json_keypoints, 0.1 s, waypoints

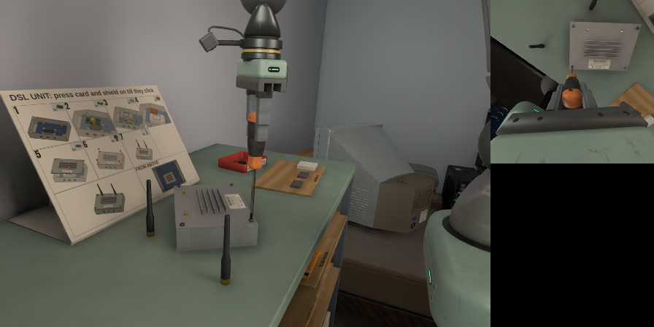R 445 124 216, 0 -1 -100, 70 -71 0, 31. Base. Camera 228 651 322, 39 -88 -28, -91 -42 4
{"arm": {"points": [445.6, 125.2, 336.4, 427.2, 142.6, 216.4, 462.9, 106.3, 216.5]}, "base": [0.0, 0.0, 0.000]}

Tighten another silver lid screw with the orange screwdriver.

{"arm": {"points": [445.6, 125.7, 332.5, 435.1, 143.8, 212.5, 454.7, 106.9, 212.5]}, "base": [0.0, -0.7, 0.000]}
